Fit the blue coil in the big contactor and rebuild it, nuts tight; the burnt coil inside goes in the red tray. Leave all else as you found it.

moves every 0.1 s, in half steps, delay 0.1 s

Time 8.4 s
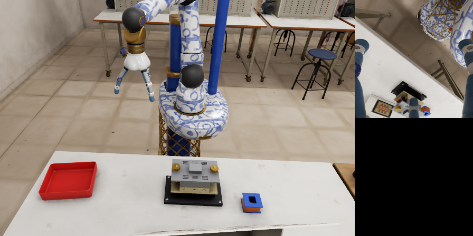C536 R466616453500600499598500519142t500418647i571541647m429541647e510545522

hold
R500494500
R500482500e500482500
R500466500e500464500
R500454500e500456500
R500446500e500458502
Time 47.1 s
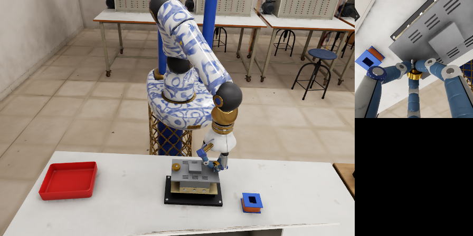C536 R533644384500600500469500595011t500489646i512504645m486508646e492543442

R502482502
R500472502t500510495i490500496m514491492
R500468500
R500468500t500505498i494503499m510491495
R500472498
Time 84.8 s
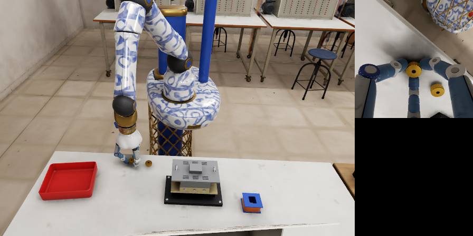C536 R460672415500600500599500513024t500480646i518510646m483510646e469541456

Rt500493500i506504500m494503500
Rt500495500
R500498500i502502500m498501500
R500484500t500495500i505503500m495503500
R502468498500502500500t500492500i507504500m492504500
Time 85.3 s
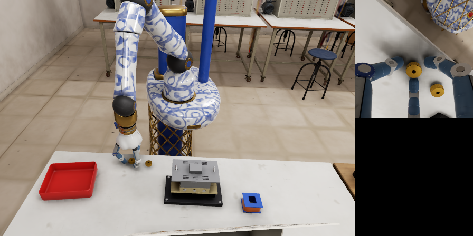C536 R460672415500600500599500513038t500473646i523514646m477513646e469540457

R512444494500504500500i507504500m493504500
R526422484500506500500
R550416471500506500500
R573420459500506498500
R583422453502506498500
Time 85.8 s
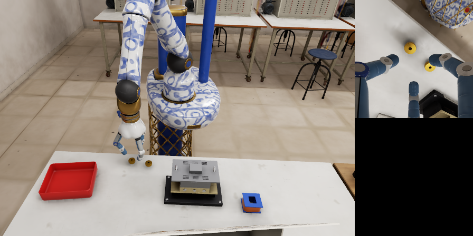C536 R466656411500600500600500509055t500465646i531518646m469517646e477533464

R587424453502506500500
R591436449500506500500
R597446445500506498500
R601462443500506498500
R605478442500506500500
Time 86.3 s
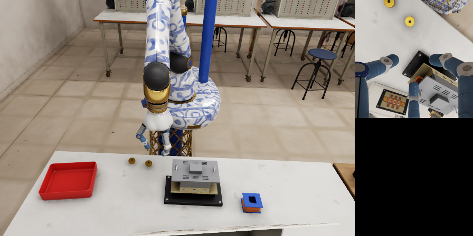C536 R490637398500600500600500503055t500465646i531518646m469518646e489529465

R601488443500506500500
R591492451500504498500
R569496463500504498500
R544498477
R520498488
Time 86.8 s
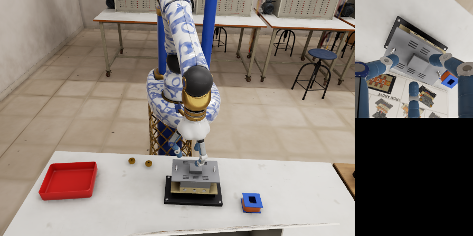C536 R516633383500600501600500498055t500465646i531518646m469518646e496535452

hold
hold
hold
R498514500
R498530498498502500500t500502500i498499500m502499500
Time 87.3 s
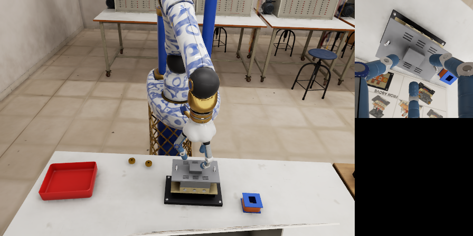C536 R518633383500600500600500498055t500465646i531518646m469518646e496535452

R498540498t500504500i496498500m504498500
R498542500t500504500
R500534502t500504500i496498500m504498500
R500522502t500504500i496497500m504498500
R500510500t500504500i496497500m504498500
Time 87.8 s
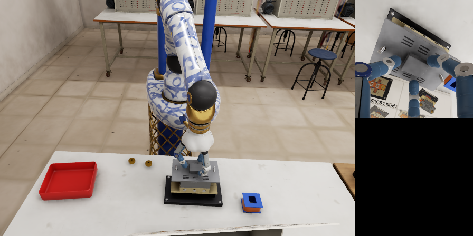C536 R517643382500600500600500497046t500469646i527516646m473516646e496538448

Rt500504500i496497500m504498500
R500500500t500504500i496498500m504498500
Rt500504500i500501500m504498500
Rt500501500i498499500m501499500
Rt500508497i488493495m511494495
R500492500t500515493i479487489m520489489
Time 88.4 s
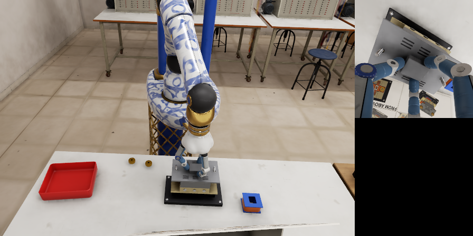C536 R517644382500600500600500497036t500475647i523513647m478513647e496538448

R500482500t500514494i480489490m519489490
R500468500
R500454500t500514494
R500444500t500516493i478488489m521489489
R500442500t500518492i476487487m524488487
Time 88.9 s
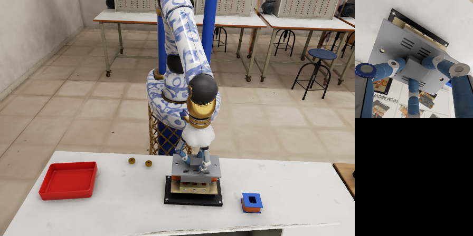C536 R517635382500600499600500497032t500477646i521512646m479511646e496535452

R500454500t500519491i475486485m525487486
R500468498
R500484500
R500494500
hold
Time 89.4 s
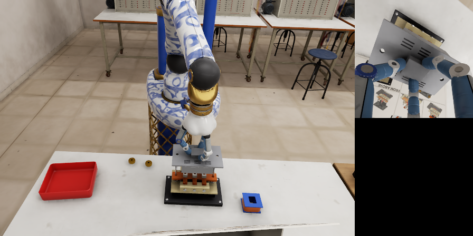C536 R517627382500600500600500497031t500477645i521512646m479511645e497533455

hold
R516498510
R540496521
R571496537
R597498553
R613498562
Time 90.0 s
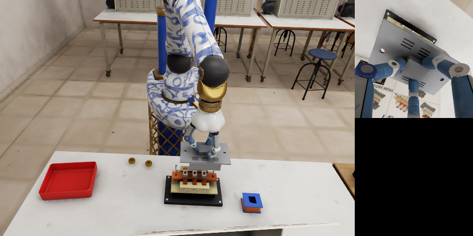C536 R526627387500600499600500497031t500477645i521512646m479511645e500532457

R617502566
R609524560m526488486e532504494
R597552553502498500500
R571586539
R546614527
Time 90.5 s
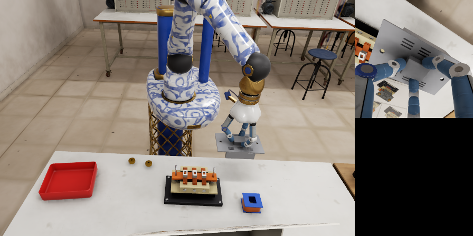C536 R556633402500600500600500497031t500477645i521511646m480512645e510532457

R524618514
R512606508
R502578504
R498552500t500514494i480490490m519491491
R496526498t500505498i493496497m507497497
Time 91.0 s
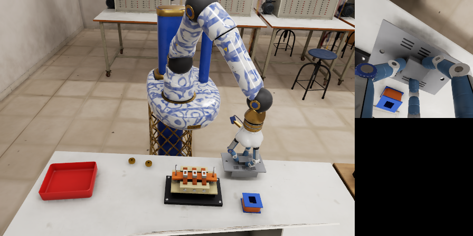C536 R563661406500600500600500497031t500477645i521511646m480512645e519542444

Rt500499500i501500500m499500500
Rt500499500i501500500m499501500
Rt500498500i501501500m499501500
R500500500t500498500i501501500m499501500
Rt500494500i504503500m495503500
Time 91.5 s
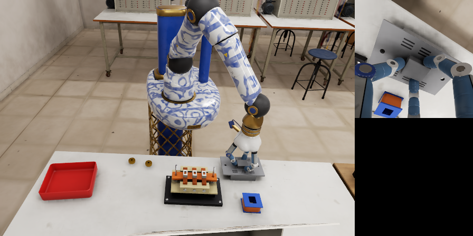C536 R563664406500600500600500497036t500475646i524512646m477513646e519543442

Rt500491500i507505500m492504500
R500498500t500497500i502502500m498501500
R500488500t500494501i504503501m495503501
R500474500t500491501i507505501m492505501
R496454498500504500500t500485500i512508500m487508500
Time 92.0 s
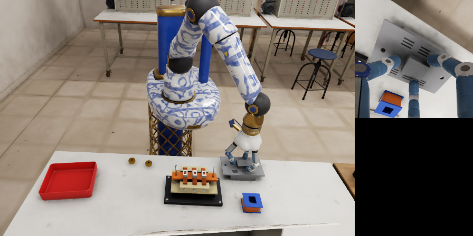C536 R563662406500600500600500498055t500464647i531517647m469518647e519542444

R492434496500512500500t500483500i515509500m485509500
R482418488500532500500t500482500i516509500m484509500
R472412482500554502500t500483500i516509500m484509500
R454420471500570502500
R439434463502578500500
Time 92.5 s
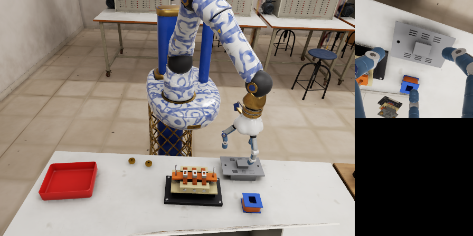C536 R558642403500600499595500468103t500440647i551530647m449530647e515535453

R423456453502582500500
R413480447500580502500
R409492445500578502500
R409496447500576500500
R411496449500574500500
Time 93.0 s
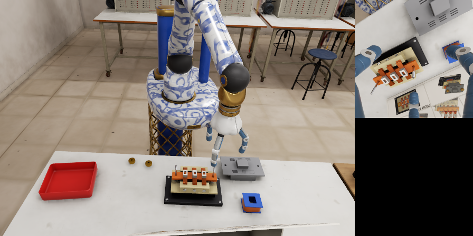C536 R536634390500600500547500412111t500437646i555532647m445532647e509532456

R417500451500568502500
R435516461500554502500
R456532473498536502500
R476536488498518502500
R490530496500506500500
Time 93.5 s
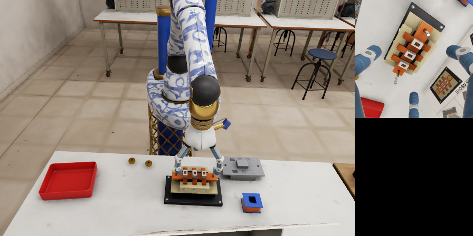C536 R518638380500600500498500400111t500437646i555532647m445532647e506536450

R498518500500502500500
hold
hold
hold
R500510500t500498500i502501500m499501500
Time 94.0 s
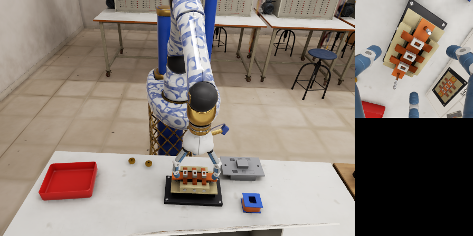C536 R517642380500600500497500400111t500437646i555532647m445532647e505537448

R500524500t500494500i505503500m495503500
R500542500
R500554500e494518476
R500546502
R500534502t500507500i499499500m502499500
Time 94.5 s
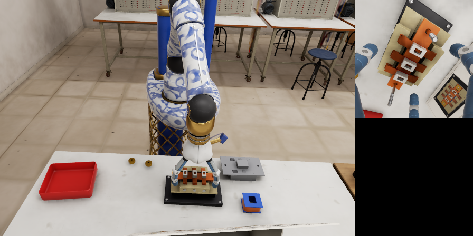C536 R517652380500600500497500400122t500431647i559534647m440535647e505540444

R500524502t500508500i497498500m504498500
R500518500t500506500m504498500
R500510500t500501500i497498500m504498500
Ri497498500m504497500
Rt500501500i497498500m504497500
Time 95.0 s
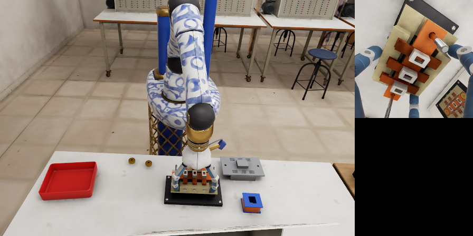C536 R517657380500600500497500400111t500438647i556532647m445532647e505542441

Rt500502500i497498500m504497500
Rt500503500i497498500m504498500
Rt500498500i497498500m500501500
Rt500503500i495497500m506497500
Rt500516500i480489499m521488499
Rt500527498i466481495m535480494
R500498500t500530497i462479493m539478492
R500492500
R500482500
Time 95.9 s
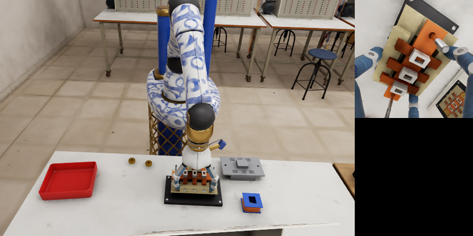C536 R517657380500600500497500400101t500441647i551528647m450528647e505542441

R500464500i462480492m538480491
R500450500
R500438500
R500432498
R500432498
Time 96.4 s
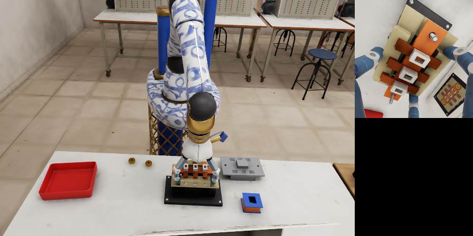C536 R517647380500600500497500400100t500442647i551528647m450528647e505539446

R498436498
R498450500
R500464500
R500480500
R500492500i462481492
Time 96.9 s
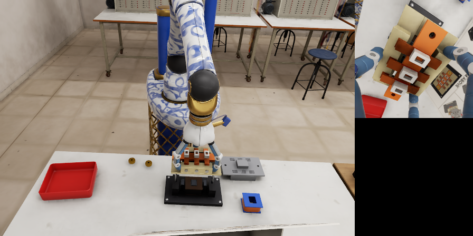C536 R517633380500600500497500400100t500442647i551528647m450528647e505534452

hold
hold
R488494502
R470494502
R446494501
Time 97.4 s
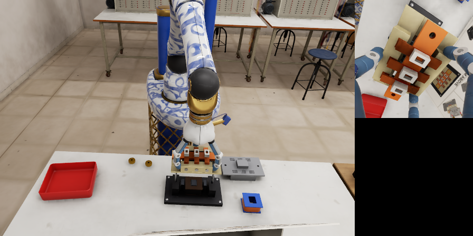C536 R516632380500600500497500400100t500442647i551528647m450528647e504534452

R422494503i461481492m539481491
R398496503
R380498502
R378504502
R386514504
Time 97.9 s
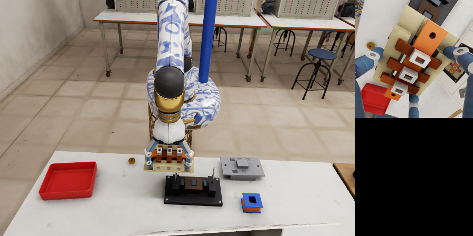C536 R490633381500600500497500400100t500442647i551529647m450529647e494534453

R408540505
R432568503
R454594501
R468610502
R484604504
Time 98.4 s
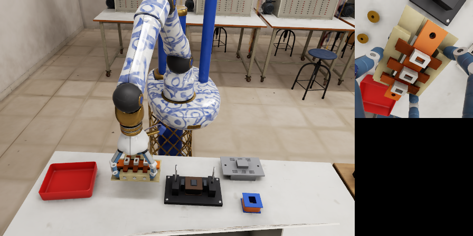C536 R469651381500600500497500400100t500442647i551529647m450529647e485543444

R494584502
R502556502i461482492
R502538502t500521498i470486496m530485495
R502518502t500507500i490495500m511495500
R502502500500498500500t500499500i501500500m499500500
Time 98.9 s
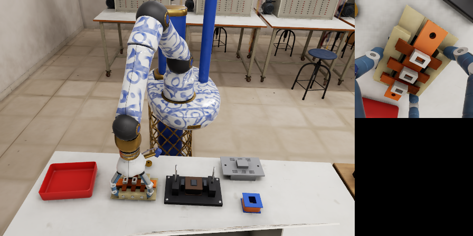C536 R467669382500600500497500400101t500442647i551529647m450529647e483550438

Rt500499500i501500500m499500500
Rt500498500i501500500m499501500
Rt500498500i502501500m499501500
Rt500494500i505503500m497503500
Rt500491500i508505500m492506500
Ri505504500
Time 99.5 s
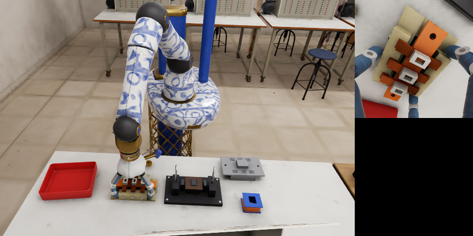C536 R468669382500600500498500400109t500437647i555531647m446530647e483550437

R500496502m496502500
R500482500t500499500
R500462500t500509500i498499500m503498500
R502440500t500515500i493496500m508496500
R508422500t500511500i490495500m510494500
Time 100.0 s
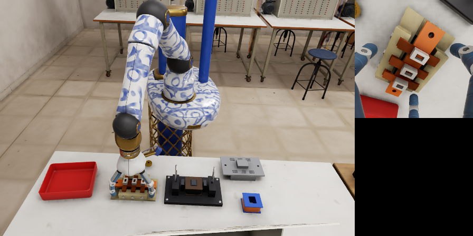C536 R468664382500600500498500400118t500435647i559534647m441534647e484546441

R524408498t500506500i490495500m510494500
R544402499i490494500m510494500
R568410499t500503500i490494500m510494500e531464540
R590424497t500505500i490494500m510495500
R608450496t500507500i496498500m504498500
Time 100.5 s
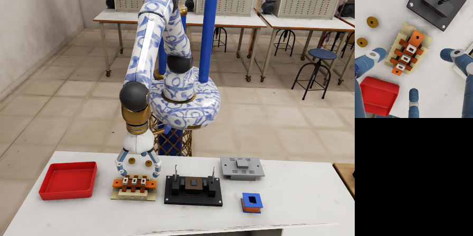C536 R477642382500600500498499400090t500445647i545526647m455526647e490537450

R618476498t500508500i496498500m504498500
R620488498t500498500
R614496498500500500500t500505499i488493498m512493498
R594516499t500503500i499499500m501499500
R566538499t500510498i492495498m508495498
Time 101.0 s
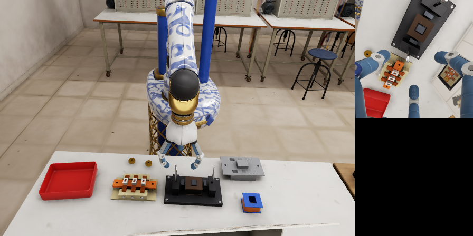C536 R508634381499600500498500400073t500451647i537521647m463521646e502534452

R532558500t500502500i505503501m495503501
R510570500
R500560500
R500542502
R500520502
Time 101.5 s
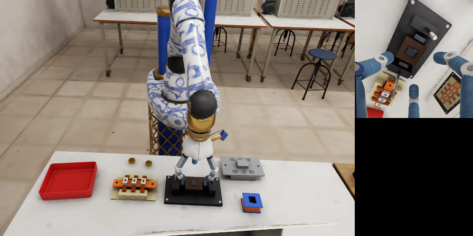C536 R517649380500600500498500400071t500456646i538522647m463522647e505539445

hold
hold
hold
R500502500
R500516500500502500500
R500532500
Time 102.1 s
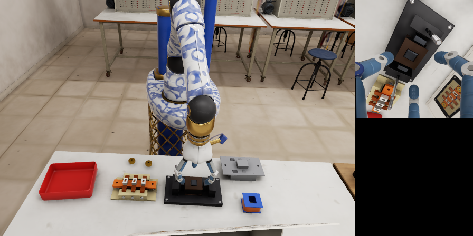C536 R517652380500600500498500400072t500456647i538522647m462522647e506540444

R500544500
R500548502t500503500i497498500m503498500
R500538502t500505500i495497500m505497500
R500524500t500505500
R500512500t500505500i495497500m505497500
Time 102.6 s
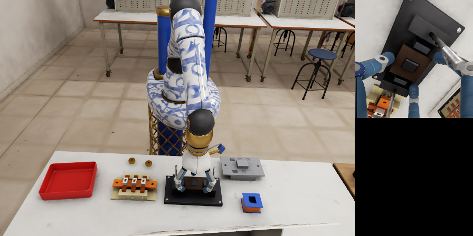C536 R517663380500600500497500400066t500459647i535520647m465520647e506545438

Rt500501500i498499500m501499500
Rt500507499i491495498m509495498
Rt500514496i483490494m517491494
Rt500518495i477487492m522488492
Ri478488492
R500492500
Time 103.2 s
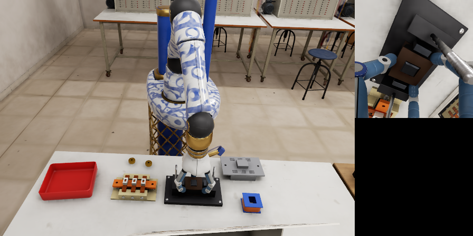C536 R517664380500600500497500400060t500462646i533518646m467518646e506545438

R500482500
R500464498i478490493
R500448498
R500438498
R500434498
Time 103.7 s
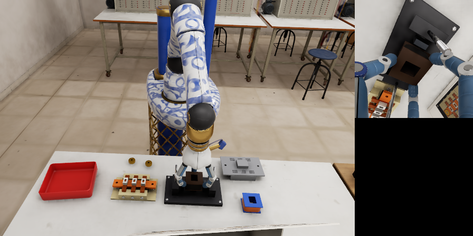C536 R517655381500600500497500400059t500462646i533518646m467518646e506542442

R498432500
R498430500
R500432500m522490493
R500436500
R500450498
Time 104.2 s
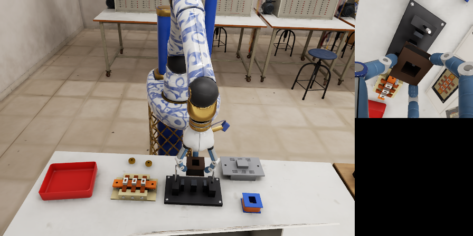C536 R517637380500600499497499400059t500463646i533518646m467518646e505536450

R500464498
R500480498
Ri478491492m523491492
hold
hold
R482498502
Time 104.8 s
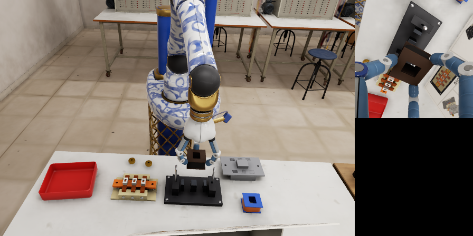C536 R517631380500600500497500400059t500464646i533519646m467519646e505534453

R458496503
R424496503
R396498502
R380504504
R372510506t500514496i476491492
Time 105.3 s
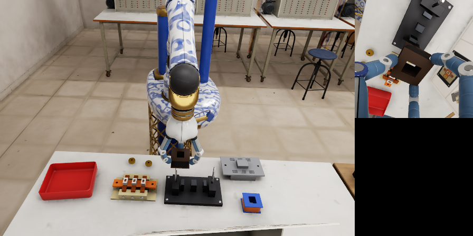C536 R502630381500600500497500400059t500464646i533519646m467519646e500533454

R370516506
R370522504500500500500e442518487
R370530504
R372534506
R374534506
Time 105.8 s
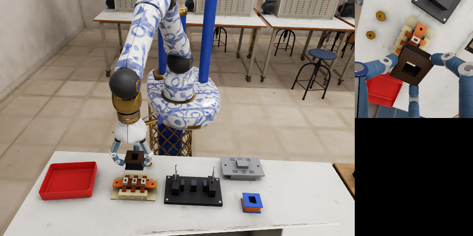C536 R463637383500600500497500400059t500464646i533519646m467519646e483539451

R374532504
R372534504
R374534504
R380532504
R390530504i476491492m523491493
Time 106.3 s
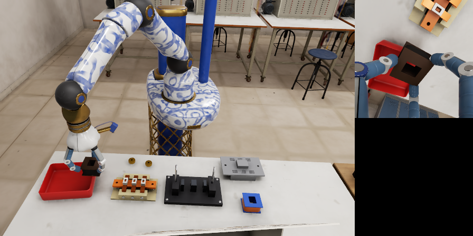C536 R431646384500600500497500400059t500464646i533519646m467519646e469548447

R418522503
R448512501
R478504500
Rm524491492
hold
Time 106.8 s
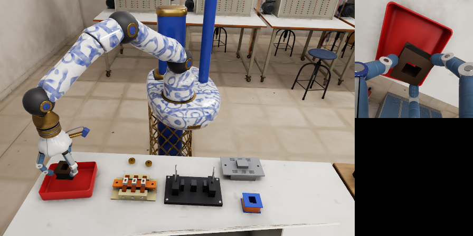C536 R412651385500600500497500400059t500464646i533520646m467519646e459559444

hold
hold
hold
R502518506
R502538510
